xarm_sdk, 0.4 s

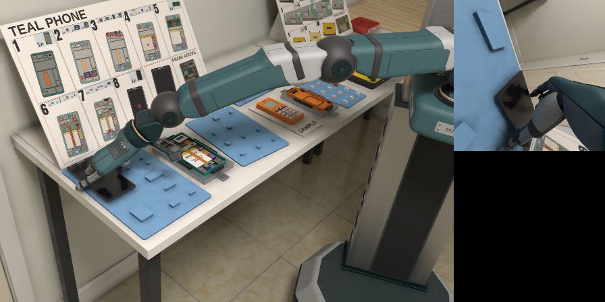R 423 -752 818, -25 -51 -82, 90 -44 0, 64, tips 15 -7 124, 15 100 125, 6 44 74. Base. Camera 1158 -271 1507, -79 -21 -58, -30 95 7
arm.set_servo_cartesian([422.6, -752.5, 817.5, 180.0, 34.8, 63.9])
arm.set_gripper_position(564)
arm.move_thumb(15.0, -6.8, 124.1)
arm.move_index(15.2, 100.2, 125.5)
arm.move_middle(6.3, 43.6, 74.0)
base.move(0.0, 0.0, 0.0)

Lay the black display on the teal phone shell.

arm.set_servo_cartesian([422.6, -752.7, 817.4, 180.0, 34.9, 63.8])
arm.set_gripper_position(493)
arm.move_thumb(15.0, -0.8, 124.1)
arm.move_index(15.2, 96.2, 125.5)
arm.move_middle(6.5, 43.7, 73.9)
